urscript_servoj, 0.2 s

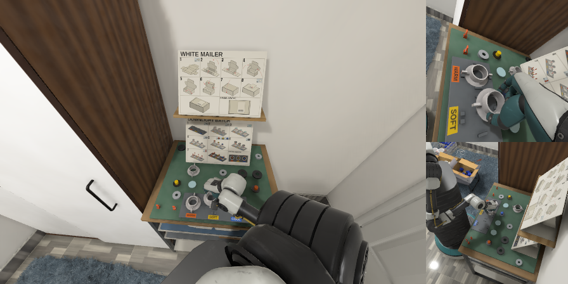R joints -28 27 127 18 -59 9, 310 -290 76, 0 0 -100, 99 15 0, 29, tips 15 17 124, 14 77 125, 6 45 63, -10 43 56, -22 42 50. Torso joints 444. Base. Head -43 42. Camera 50 -62 754, 54 -50 -67, -68 -73 0
servoj([-0.4901, 0.4638, 2.2235, 0.3142, -1.0338, 0.1514])
rq_move(179)
set_thumb([0.015, 0.017, 0.124])
set_index([0.014, 0.077, 0.125])
set_middle([0.006, 0.045, 0.063])
set_ring([-0.010, 0.043, 0.056])
set_little([-0.022, 0.042, 0.050])
set_torso([0.444])
set_base([0.000, 0.000, 0.0000])
set_head([-0.7488, 0.7316])

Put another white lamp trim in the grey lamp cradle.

servoj([-0.5700, 0.4726, 2.2245, 0.2957, -0.9600, 0.1640])
rq_move(220)
set_thumb([0.016, 0.040, 0.119])
set_index([0.017, 0.054, 0.120])
